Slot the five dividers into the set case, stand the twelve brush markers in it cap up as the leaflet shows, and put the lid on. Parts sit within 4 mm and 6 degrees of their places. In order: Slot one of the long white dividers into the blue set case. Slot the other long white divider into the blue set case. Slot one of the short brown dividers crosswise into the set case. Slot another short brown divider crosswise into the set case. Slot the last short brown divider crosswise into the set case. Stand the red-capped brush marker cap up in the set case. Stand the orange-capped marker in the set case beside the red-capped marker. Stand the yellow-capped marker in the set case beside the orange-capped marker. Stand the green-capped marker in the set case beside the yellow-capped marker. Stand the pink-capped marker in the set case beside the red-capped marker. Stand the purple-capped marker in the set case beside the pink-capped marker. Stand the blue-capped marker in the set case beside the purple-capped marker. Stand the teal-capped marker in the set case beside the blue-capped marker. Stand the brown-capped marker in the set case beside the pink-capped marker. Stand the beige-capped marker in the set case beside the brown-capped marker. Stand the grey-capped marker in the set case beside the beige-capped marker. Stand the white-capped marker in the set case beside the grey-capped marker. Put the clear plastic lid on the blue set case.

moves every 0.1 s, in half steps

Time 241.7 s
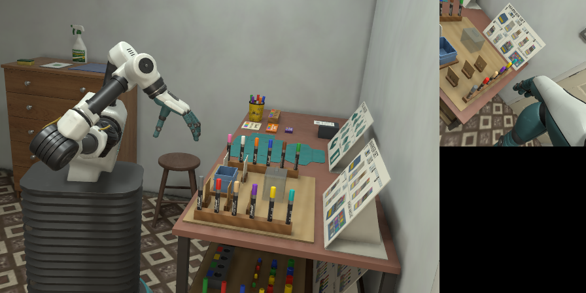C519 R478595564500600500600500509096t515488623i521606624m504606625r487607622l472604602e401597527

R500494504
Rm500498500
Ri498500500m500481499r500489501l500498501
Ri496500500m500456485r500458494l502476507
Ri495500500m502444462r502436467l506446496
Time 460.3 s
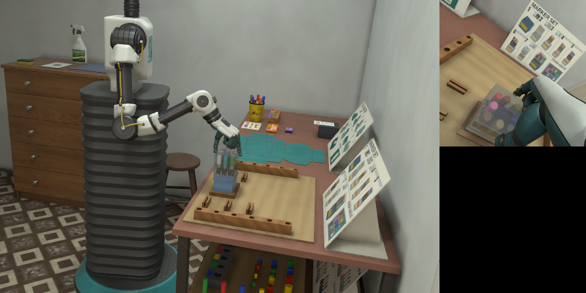C519 R521634646502600507598499479056t515498625i515595627m506545562r490543556l478542551e424619651

R500450500t500502500i500504499
R500424497t500502501
R498410491t500496500i500503499m500499503r500499502l500499502
R497408482t500494500i500503499m500499506r500499504l500499503
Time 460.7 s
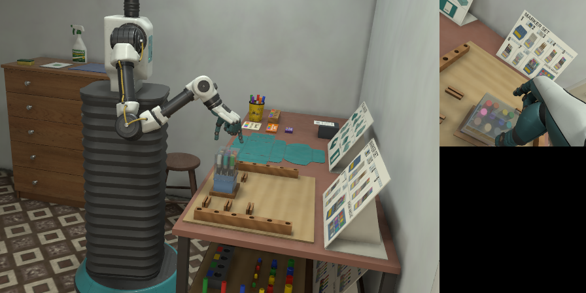C519 R521618644503600507598499479057t515498625i515595627m506544564r490542557l478541551e428615643

R496422481i500503499r501497505l501498506
R496442485i500506499m500500506r500499506l501499503
R498462494t500499500m500500506
Rm500500505r500500504l500500502
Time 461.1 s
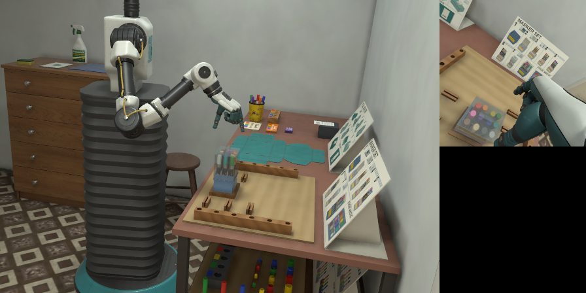C519 R520608641502600507598499479063t515494625i515599626m506544572r490540563l479540555e431607630

Rr500500502
Rr500500502
Rm500500501l500500502
Rr500500501
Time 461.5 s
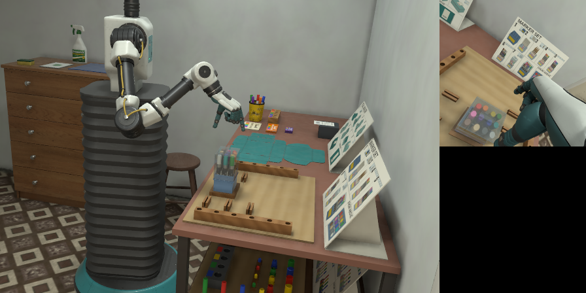C519 R521608641502600507598499479063t515494625i515600626m506544574r490540565l478540558e431607630

Rr500500501
hold
Rl501499501
hold
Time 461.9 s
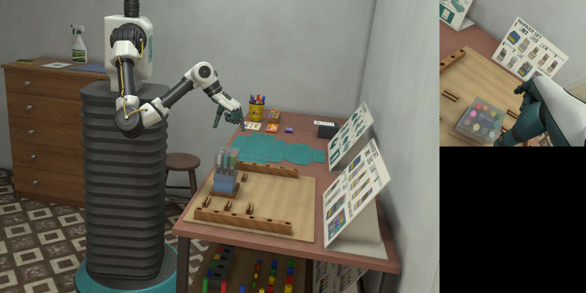C519 R520608641502600507598499479063t515494625i515600626m506544574r490540566l478540559e431607630

hold
hold
hold
hold
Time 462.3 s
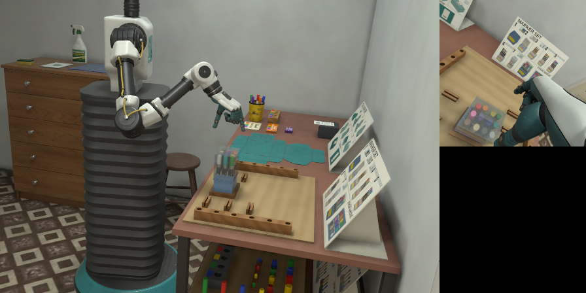C519 R520608641502600507598499479063t515494625i515600626m506544574r490540566l479539560e431607630

done
